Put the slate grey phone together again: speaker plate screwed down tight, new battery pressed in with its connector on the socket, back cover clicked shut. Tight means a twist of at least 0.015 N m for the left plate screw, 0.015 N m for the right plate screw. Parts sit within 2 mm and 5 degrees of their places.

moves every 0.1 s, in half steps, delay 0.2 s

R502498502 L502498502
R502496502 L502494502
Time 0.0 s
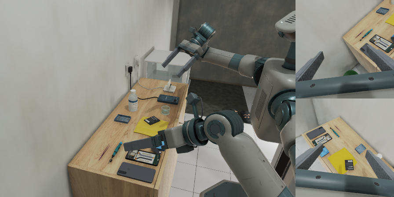C528 R531596506434568467453497588128e593596597 L501608380432558546569528567128e593614294

R502488502e500492500 L502486502e500486498
R504476500e500480500 L504474500e500476500
R504462500e500464500 L504462500e500462500
R504450502e500454500 L504450500e500450498
R502438502e498446498 L502438502e498436498
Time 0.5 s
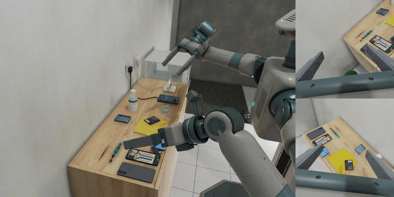C528 R531592506435568467453497588128e592592597 L501604380432558546569528567128e593611294

R502436502e498444498 L502436502e498434498
R502436502e498444498 L502436502e498434498
R502442502e500446500 L504442502e500440498
R502446502e500450500 L504446500e500444500
R502448502e500450500 L502446500e500444500
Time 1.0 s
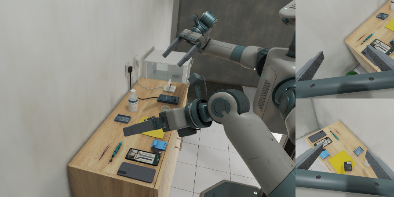C528 R531579506435568467453497588128e592580597 L501591380432558546569528567128e593598294

R504446502e500448500 L502444502e500442500
R504444500e500446500 L502442502e500440500
R504438502e500444500 L504438502e500436500
R502438502e500444500 L504438502e500438500
R502440502e500444500 L504440502e500438500
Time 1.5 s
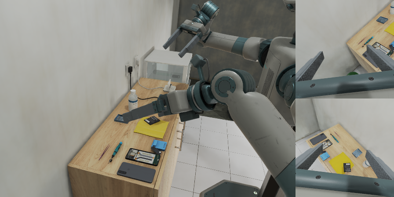C528 R531567506435568467453497588128e592569597 L501579380432558546569528567128e593586294

R502442500e500444500 L502440502e500438500
R502442500e500444500 L502440500e500438500
R504438502e500442500 L502438500e500436500
R504440502e500444500 L504438502e500438500
R504438502e500444500 L504438502e500438500
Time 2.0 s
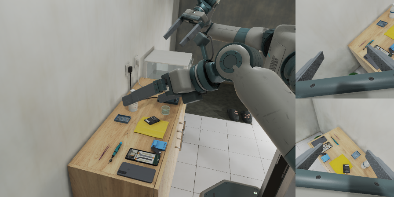C528 R531556506435568467453497588128e592556597 L501568380432558546569528567128e593574294

R502444502e502446500 L504442502e500442500
R502452502e504452502 L502452502e502450502
R502464502e504464502 L502464502e502462500
R504478502 L504478502
hold
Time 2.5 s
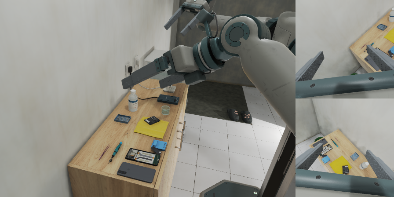C528 R531545506435568467453497588128e592545597 L501557380432558546569528567128e593563294

hold
hold
hold
hold
B504501500
B514504500
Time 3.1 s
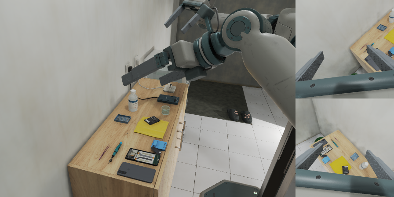C528 R531544506435568467453497588128e593544597 L501556380432558546569528567128e593563294

B528509500
B539513500
L488504499 B546515500
B548515501
B544513501
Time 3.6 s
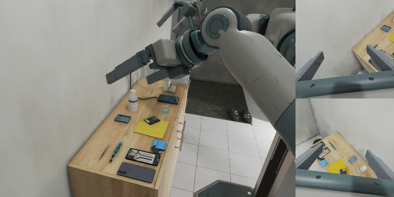C528 R512545505435568467453498588128e577544596 L481557379433558546569528567128e577562293

B535510500
B523507500
hold
hold
L510498503500502500460 B500500500
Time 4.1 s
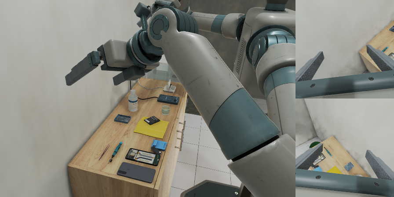C528 R498544504435568467453498588128e560544596 L467557378433558546569528567128e561563293

L512516519498516498460
L512542535495530492460
L517558547493542491460
L529558549491546491460
L535556551491546493475
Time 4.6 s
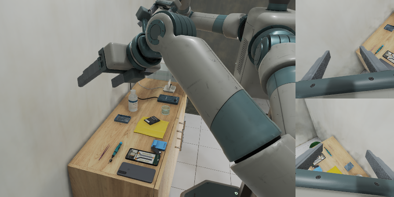C528 R498545504435568467453498588128e560544595 L470563384443561555580527553048e560562292

L537554549491546493500
L531550543493540493500
L524542536495534492500
L521536528495528492500
L523536528495530494500
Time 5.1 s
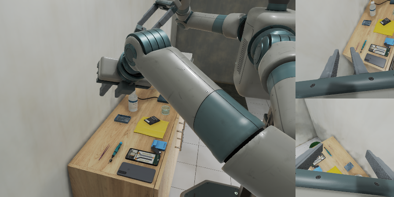C528 R499544504435568467453497588128e560544595 L476574393465567565594524526033e558553292

L528542533495536492500
L530552541493542493500
L533556547493546491500
L533558547491548491500
L535558547491548491500
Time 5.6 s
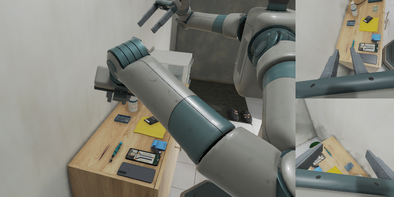C528 R499544504435568467453497588128e560544595 L480583399485571569598520501033e549562297

L535558547491548493500
L535558545491548493500
L532558543493548493500
L532558541493548495500
L530558541493548495500
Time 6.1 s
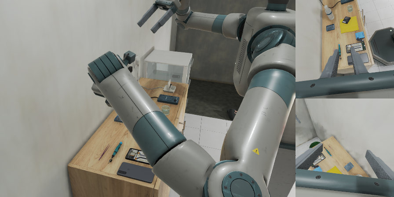C528 R499544504435568467453497588128e560544595 L487596409513575565593513466033e535577310

L530558541493548495500
L530558541493548495500
L530558541494548497500
L530558539496548496500e453530573
L530556539496548496500e452510563
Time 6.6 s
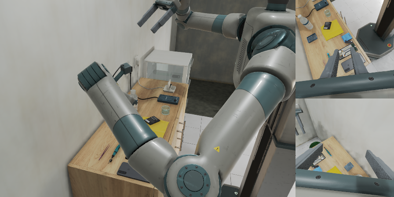C528 R499544504435568467453497588128e560544595 L492609417537576553576507436033e524586325

L530556537498548496500e450492557
L528556537498548498500e447482556
L528556537498548498500e448478558
L526556536498548498500e450486563
L526556536500548498500e453490569
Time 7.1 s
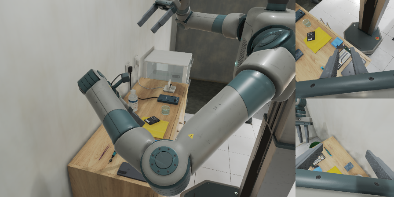C528 R499544504435568467453497588128e560544595 L499622426557576533546504411033e514586337

L524558536500548500500e453486571
L524556536502548500500e455486575
L524556536502548500500e456484579
L524556536502548500500e460492584
L522556536502548500500e462488586
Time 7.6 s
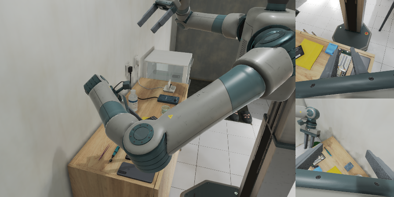C528 R499544504435568467453497588128e560544595 L503635434566574511512504401033e504583352

L520556534504548502500e467494590
L520556534504548502500e469490592
L520558534504548502500e475494595
L518556534504548502500e482502598
L518558534504548500500e488506600
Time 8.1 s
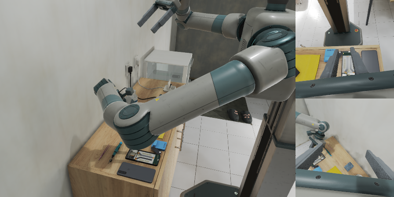C528 R499544504435568467453497588128e559544595 L507647442566574490477507403033e497582370

L518556536504548500500e488502604
L518556536504548502500e494506603
L516556537504548502500e502512602
L516558535504548502500e510520601
L516558535504550502500
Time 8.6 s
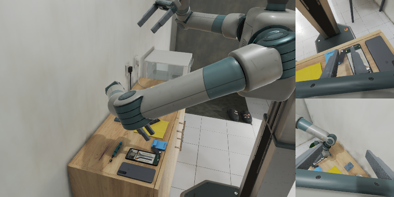C528 R499544504435568467453498588128e560544595 L510658449560574471448509415033e495583390

L513548531504542502500
L510530519
L505512508502512500500
hold
hold
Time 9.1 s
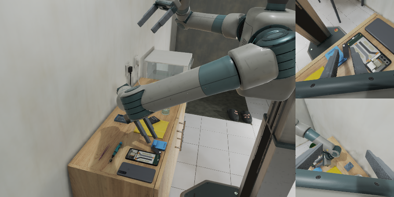C528 R499544505435568467453498588128e560544595 L512667455551575458428511431033e497586405

hold
hold
hold
hold
L502496496
hold
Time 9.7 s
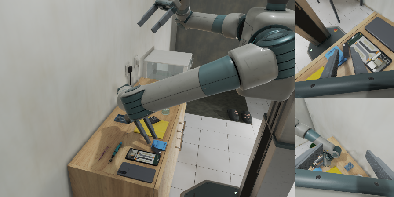C528 R499544504435568467453498588128e560544595 L512667455551575458428511432033e497586405

hold
hold
L516518484500500502500
L531534473
L537544466
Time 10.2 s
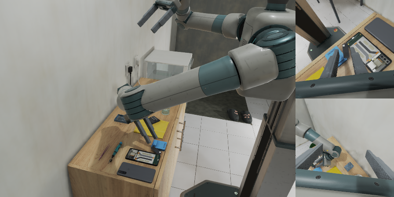C528 R499544505435568467453498588128e560544595 L513667454551575458428511432033e497586404

L531540473
L518534482
L511528491
L504518496
hold
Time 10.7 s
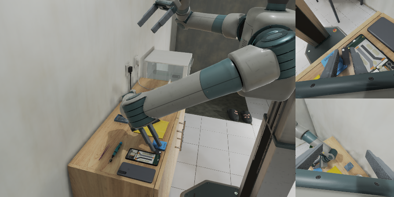C528 R499544504435568467453498588128e560544595 L518676449551575458428511432033e499591400

hold
hold
L502498498500500502497
hold
L502498498500500502497
hold
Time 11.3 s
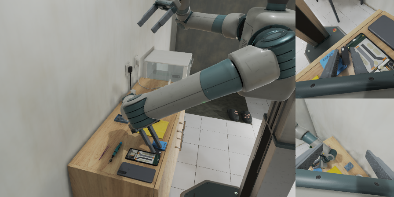C528 R499544504435568467453498588128e560544595 L518677449550576458428510432030e500592400

L502498498500500500497
hold
L502498498500500500497
hold
L502500500502500500497
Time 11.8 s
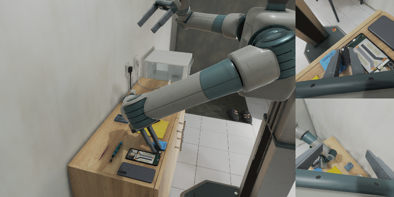C528 R499544504435568467453498588128e560544595 L518677449550576458428510432022e500592400

hold
L500500498500500500497
L500498498
hold
hold
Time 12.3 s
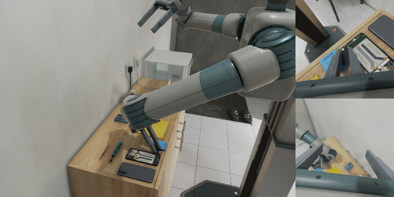C528 R499544504435568467453498588128e560544595 L518677449550576458428511432021e500592400

L504484496500492500500
L503470494500482500500
L505468489500470500500
L507476485498462498500
L506486483498456498500
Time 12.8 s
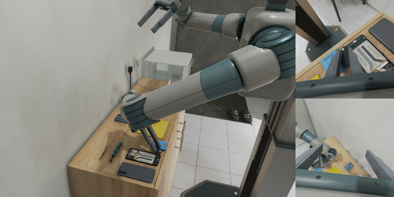C528 R499544504435568467453498588128e560544595 L518673448554576464436510424021e499591396

L507490485498454498500
L505490485498454498500
L505490487498454498500
L503492486498452498500
L505492485498452498500
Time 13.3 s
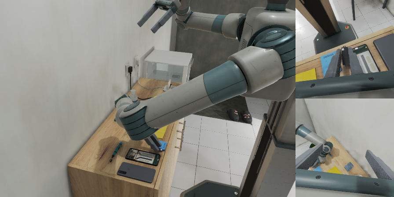C528 R499544504435568467453498588128e560544595 L519671446564575482464509407021e499591383

L503494486498452498500
L503492486498454498500
L501494486498454498500
L503494486498454498500
L503496488498454498500
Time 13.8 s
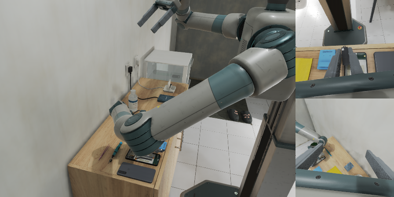C528 R499544504435568467453498588128e560544595 L519670443567574501494507400021e503591367

L501496488498454498500
L501496488498454498500
L499496486500454498500
L497496486500452498500
L499498486500452498500
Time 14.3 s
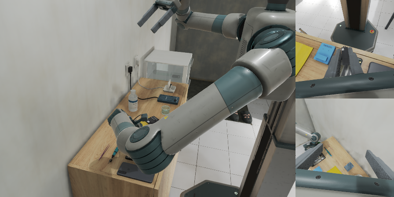C528 R499544504435568467453498588128e560544595 L519669441564573522527506404021e508591352

L497498488500452498500
L499500486500454496500e534492438
L497500486500454496500
L497502486500454496500
L495502486500454498500
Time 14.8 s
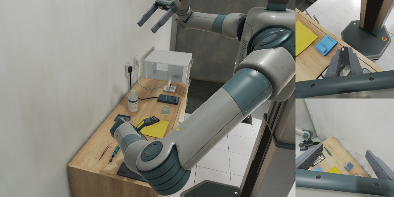C528 R499544504435568467453498588128e560544595 L518670437553572544561504421021e516590337

L495502486502454498500
L494502484502454498500
L494502484500454498500
L494502484500454498500
L494502484500452496500
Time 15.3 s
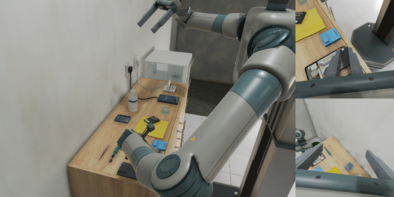C528 R499544504435568467453498588128e560544595 L517671434537572559584502445021e525588325

L494502482500452496500
L492502483500456498500
L497500488502470498500
L499500494502484500500
hold
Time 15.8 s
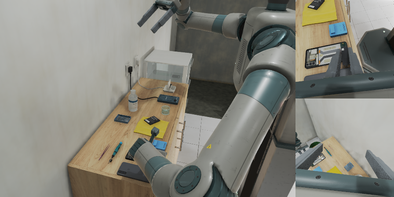C528 R499544504435568467453497588128e560544595 L515671431519571568596500472021e533585316

L500498500
hold
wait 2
L502498502
hold
hold
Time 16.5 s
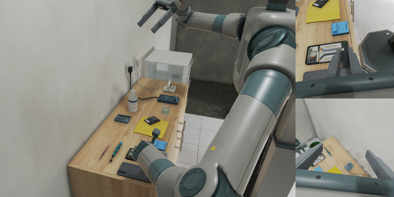C528 R499544504435568467453497588128e560544595 L515671431518571568596501473021e534585315

L502498502
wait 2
L508510521
L512520541e481524530
L515526549
L512524537
L508520521
L505514508
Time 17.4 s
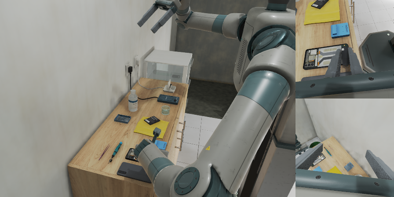C528 R499544504435568467453497588128e560544595 L517674437519571568596501473021e531589320

L504508502
L502504500500500500509
hold
hold
L502498502
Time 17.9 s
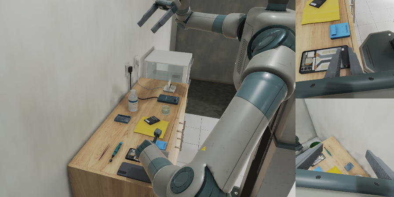C528 R499544504435568467453497588128e560544595 L517677439519571568596501473030e531591322

hold
hold
L502498500
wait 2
L502492500
L502484500
L498480500
L496480500
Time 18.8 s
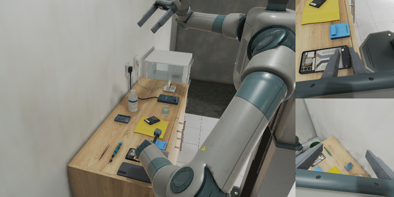C528 R499544504435568467453497588128e560544595 L517676439519571568596501473030e531591321

L498486500
hold
hold
L500498500500500502470
hold
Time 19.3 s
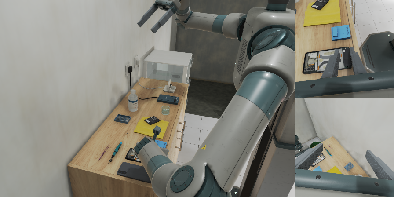C528 R499544504435568467453497588128e560544595 L517674439519571568596500473030e530589321

L502498500
hold
hold
L502506500
L502516500
L502520502
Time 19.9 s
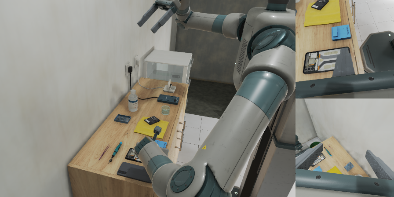C528 R499544504435568467453497588128e560544595 L517674439518571568596501473000e530589321

L502518502
L502514502
L500510500
L500506500
hold
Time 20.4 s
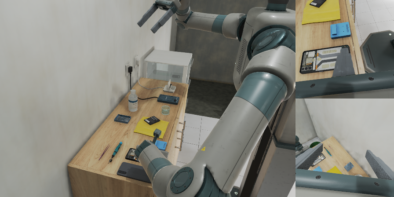C528 R499544504435568467453497588128e560544595 L517678439518571568596501473000e531591322

hold
hold
hold
hold
hold
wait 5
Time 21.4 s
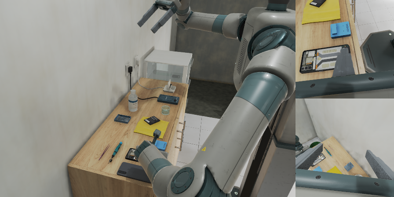C528 R499544504435568467453497588128e560544595 L516678439518571568596501473000e531591322

hold
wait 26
L504486504
L501468506500498500514
L484452522500492500513
L460446540500486500500
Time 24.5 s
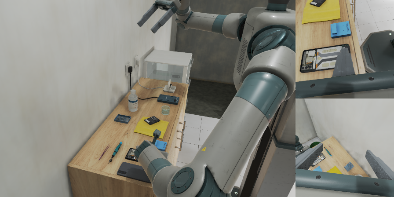C528 R499544504435568467453497588128e560544595 L517676439518571568596501473000e531591321

L438452565500478500500
L422462582502472500500
L413474589502468500500e458524563
L409484594502466500500
L407496594502466500500
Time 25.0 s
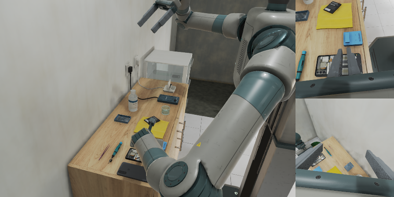C528 R499544504435568467453497588128e560544595 L504668452508571570599501489013e525592328

L409506594502464500500
L407516592502464502500
L414520585502466502500
L440516558500476502500
L467508529
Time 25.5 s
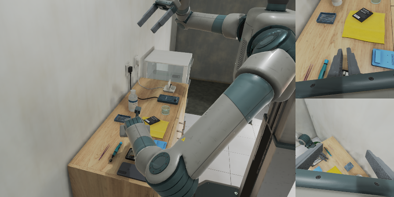C528 R499544504435568467453497588128e559544595 L484669471491570571599500513013e519602345

hold
L500500500
hold
hold
L496514537
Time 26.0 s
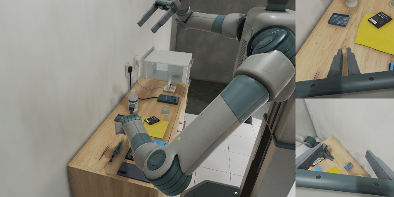C528 R499544504435568467453497588128e559544595 L480670475486570570598501519013e519605350

L491528569e485522572
L490536577e484524582
L492534557
L495528531
L501522512
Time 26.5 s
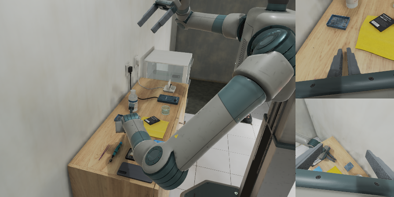C528 R499544504435568467453498588128e560544595 L478675484486570570598500518013e517608361

hold
L502506498
hold
hold
hold
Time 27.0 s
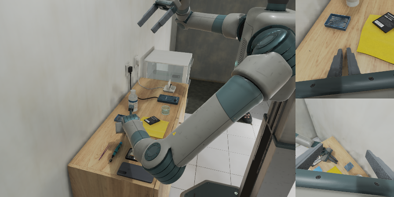C528 R499544504435568467453497588128e560544595 L478679487486570570598501519013e517610363

hold
hold
hold
L502496500
hold
hold
hold
L504498498
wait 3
L502498500500500500497
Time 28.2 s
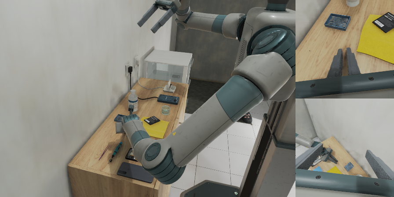C528 R499544504435568467453498588128e560544595 L478679487486570570598501519013e517610363

L502498500500500500496
hold
L502498500500500500497
hold
hold
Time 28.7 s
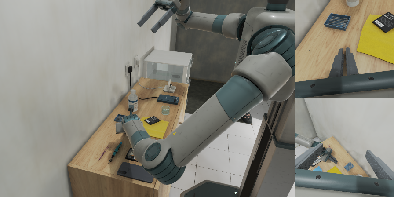C528 R499544504435568467453498588128e560544595 L478679487486570570598501519002e517610363

hold
hold
L504476496
L509458491500502500500
L533448467500510500500
L562454439500520500500
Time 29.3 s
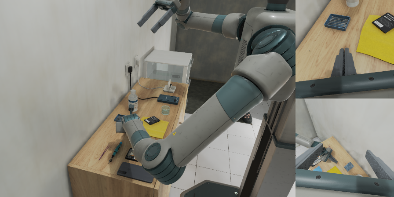C528 R499544504435568467453498588128e560544595 L478676487486570570598501519002e517609362

L584462415500526500500
L595470406502530500500e508448403
L601480403502532500500
L601490401502532498500
L603500401500534498500
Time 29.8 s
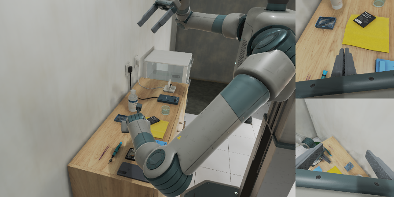C528 R499544504435568467453498588128e560544595 L494669471498570572600501502002e519601344

L603510401500534498500
L605516401500534498500
L599520406500530498500
L570514433500522498500
L539506464
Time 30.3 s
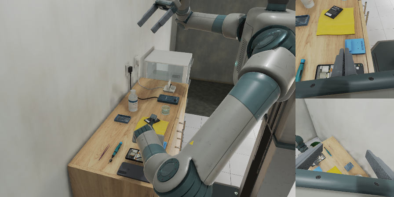C528 R499544504435568467453498588128e560544595 L517671449516570570597501477002e526592327

hold
L506500497500502500500
L502500500
hold
L502502500
